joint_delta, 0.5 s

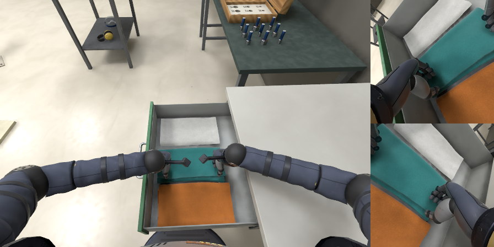R joints 34 40 -77 103 27 -66 63, 404 -139 684, -32 -2 -95, 94 11 -32, 30, tips 15 23 124, 21 70 125, 4 67 125, -13 67 122, -28 71 109. L joints 38 32 -85 102 20 -71 78, 396 78 684, -26 -1 -96, -96 3 26, 32, tips 15 -24 124, 21 -70 126, 4 -71 126, -13 -67 122, -28 -70 109. Torso joints 708. Base. Head 0 54. Camera 124 0 1409, 59 0 -81, 0 -100 0

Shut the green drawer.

R496516502542484481517503t500499500i500502500m500504501r500504499l500502500 L508511488540488477523502t500501500i500499499m500498499r500496499l501497499 T499 B500500500 E500499
